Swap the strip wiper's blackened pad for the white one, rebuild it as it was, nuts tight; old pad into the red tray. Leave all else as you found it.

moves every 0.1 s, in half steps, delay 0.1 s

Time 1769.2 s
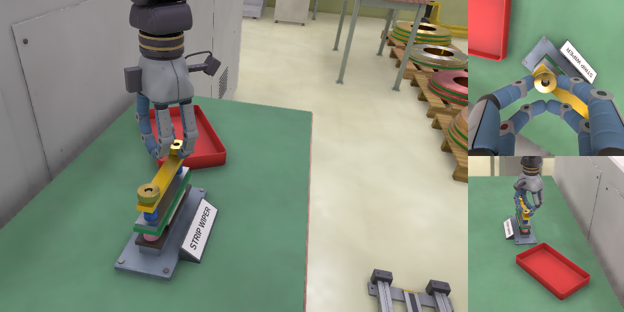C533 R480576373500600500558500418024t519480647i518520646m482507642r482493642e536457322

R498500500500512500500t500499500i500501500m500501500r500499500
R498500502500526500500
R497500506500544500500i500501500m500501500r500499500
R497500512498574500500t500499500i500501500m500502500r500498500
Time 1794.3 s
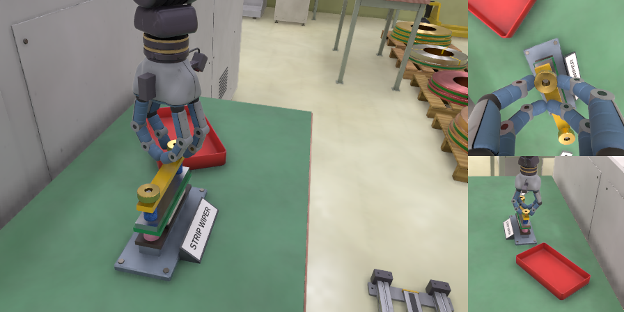C533 R482576372500600500593500463024t519480647i518520646m482508643r482493642e537456321

R516500498502394500500t499507498i500491498m500505502r500495502
R516500502500384500500t499506498i500493498m500506502r500494502
R517498504500382500500t499505499i500494499m500506502r500494502
R515498508500380500500i500494498
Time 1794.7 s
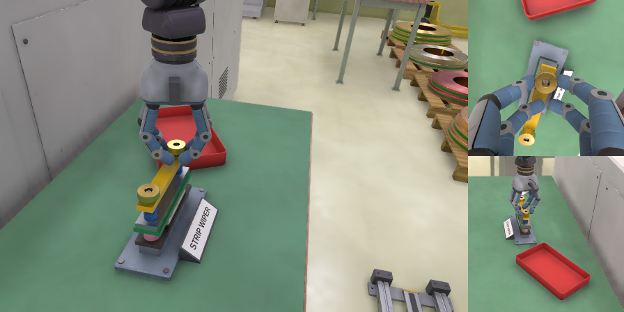C533 R485576372500600500594500534025t519480647i518521647m482513644r482488644e539455321

R514500513502380500500
R510500515502382500500
R508500515500382500500
R504500518500382500500
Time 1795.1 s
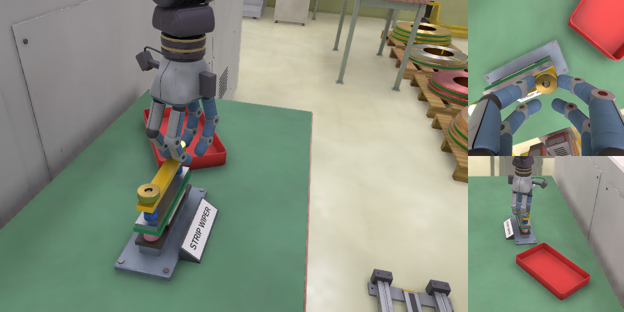C533 R487576374500600500539500592025t518480647i518522647m482515645r482485645e540455322

R500500518500380502500
R500500518502380500500
R496500517502382500500
R489500513502382500500
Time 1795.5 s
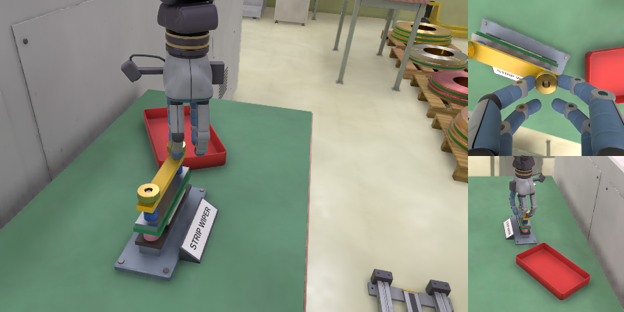C533 R487576378500600500458500591026t518480647i518521647m482515645r482485645e539456324

R487500514500382500500
R483500510500380500500
R483500508502380500500
R482500502502382502500
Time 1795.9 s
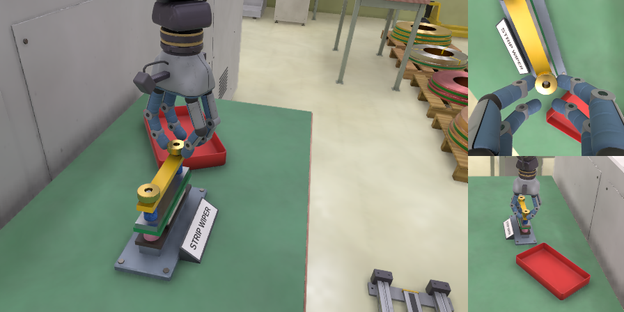C533 R485576380500600500408500540025t518480647i518521647m482515645r482485645e538457325

R482500500500382500500
R482498498500382500500t500507497i500493498m500498499r500501499
R483500492502382500500t500506498m500499500r500501500
R485498490502382502500i500494499
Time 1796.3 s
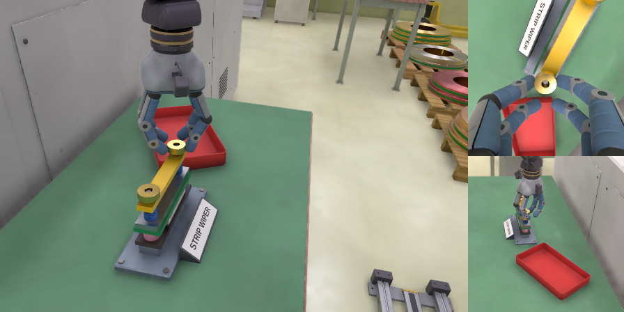C533 R481576379500600500413500450025t519480647i518521646m482515645r482486645e536458326

R486500485500382502500t499508497i500491497m500497499r500503499
R490500483500382500500m500498499r500502499
R494500483502382500500m500498499r500502499
R500500480502382500500t500509497i500491497m500498499r500502499
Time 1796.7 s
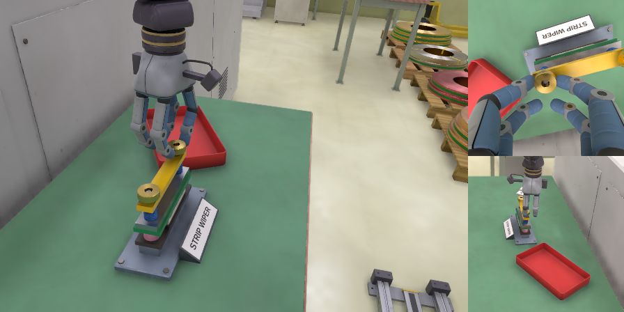C533 R479576377500600500467500405025t519479647i518520646m482513644r482488644e535458325

R500500482500384502500t500512496i500487496m500495498r500505498
R502500484500404500500t500514495i500484495m500493497r500508497
R505500489500428500500
R503500494500460500500t499513496i500485495m500497499r500503499
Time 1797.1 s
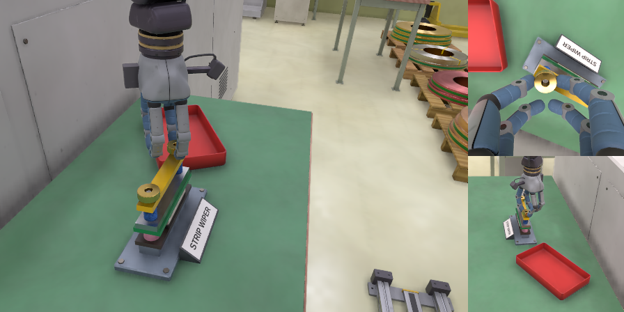C533 R479576374500600500548500412024t519480647i518520646m482508642r482493642e536457322

Rt499510497i500489497m500502501r500498501
Rr500497502
Rt499509497i500491497m500503501r500496501
Rt499506498i500494498
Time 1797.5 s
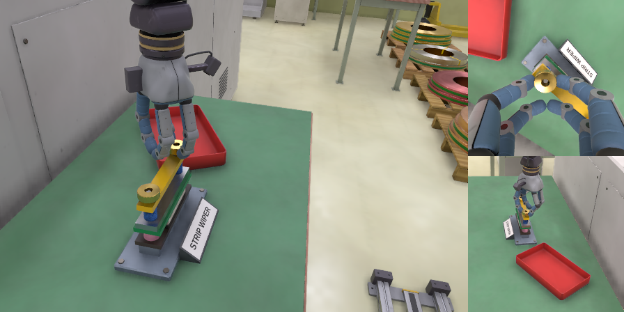C533 R480576373500600500558500418024t519480647i518520646m482509643r482491643e536457322

R500500500500506500500t500502499i500498499m500500501r500500499
R498500500500514500500t501500500i500501500m500499499r500502499
R496500502500528500500t500499500m500499499
R497500506500544500500i500501500m500500499r500501500
R497500510498572500500t500499500i500501500m500502500r500499500
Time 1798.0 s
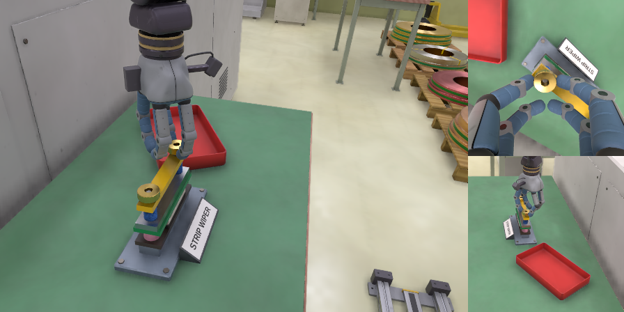C533 R479576374500600500546500411028t519478647i518521647m482509642r482492642e536457323

R498500514498596500500t500498500i500503500m500504501r500497501
R500500516498610500500t500494499i500506500m500511502r500488502
R502500518500612500500t499493499i500507500m500514503r500485503
R506500517500612498500t499496499i500504500m500513503r500485503
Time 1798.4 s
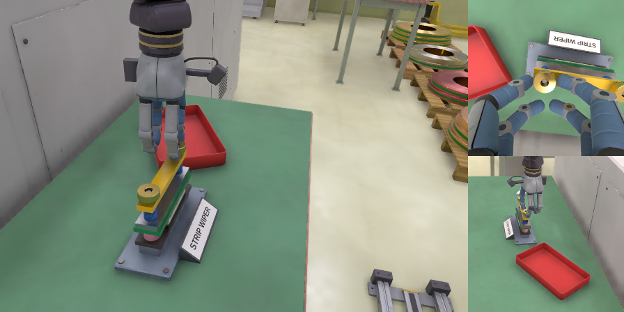C533 R479576376500600500491500400033t519475647i518524647m482513643r482489643e535458324

R510502515498612498500m500509502r500490502
R512500513498614500500t500501500m500505501r500494501
R513500511500614500500m500503501r500497501
R515500506500612500500
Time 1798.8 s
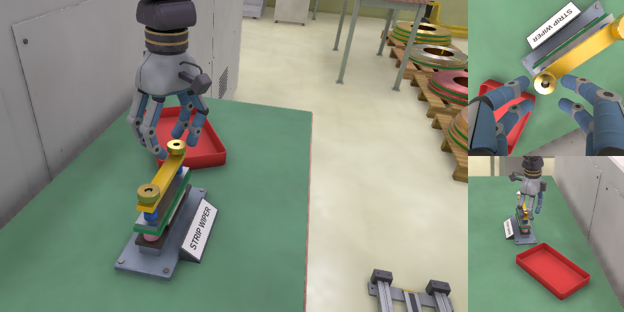C533 R481576379500600500423500437041t518471646i518528647m482526646r482474646e536458326

R517500504500612500500
R518500500498612500500m500501500
R518500498498612500500
R515500494498612500500
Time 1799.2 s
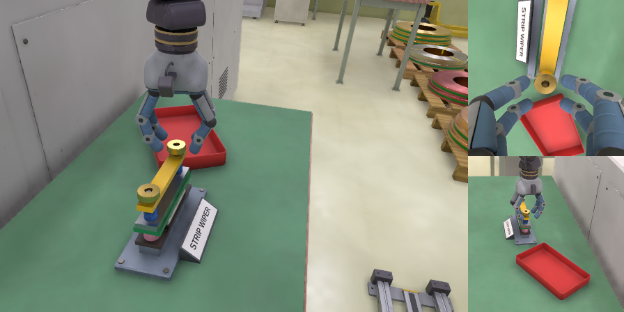C533 R484576380500600500402500520040t518472646i518528647m482528647r482472647e538457325

R513500490500614498500
R511500489500614498500
R509500489500606500500
R507500491500568500500
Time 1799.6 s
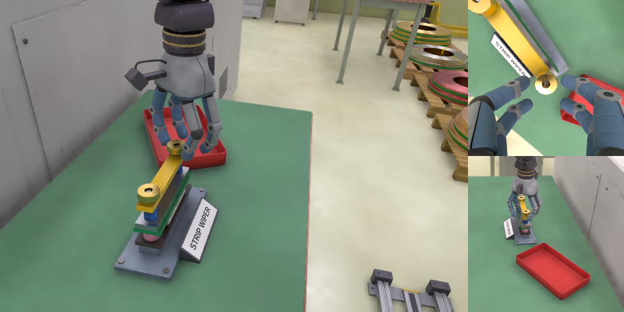C533 R487576378500600500445500584040t518472646i518528647m482528647r482472647e540456324

R504500496500528500500
hold
hold
Rt500501500i500498500m500498500r500502500
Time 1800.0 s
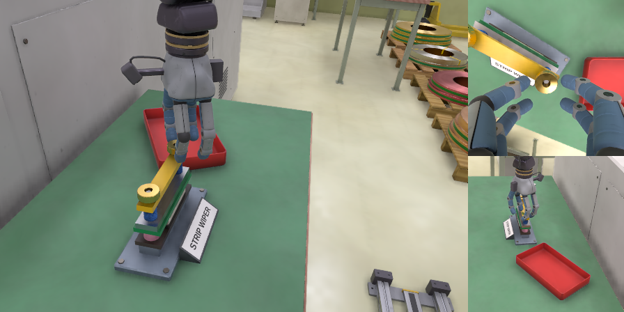C533 R488576377500600501464499593040t518472646i518528647m482528647r482473647e540456323

Rt500505500i500495500m500495500r500505500
Rt500508500r500505500
Rt500504500i500495500m500495500r500505500
Rt500504500i500495500m500495500r500505500
Rt500504500i500495500m500495500r500505500
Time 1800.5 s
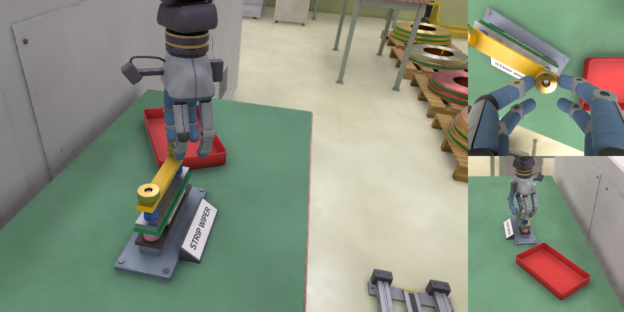C533 R488576377500600501464499593029t518478646i518523647m482522647r482478647e540456323

Rt500502500i500496499m500497499r500503499
Rt500506498i500490497m500492497r500508497
Rt500509496i500485494m500488495r500512495
hold
